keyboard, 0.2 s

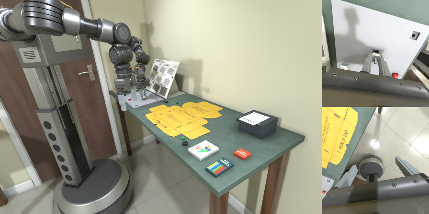R -168 261 716, 0 100 0, -24 0 -97, 110. L -177 413 1262, 0 100 0, -87 0 -49, 19. Base. Camera 1261, -4 38 92, 100 10 0

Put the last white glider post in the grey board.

L> d1 f3 s2 x19
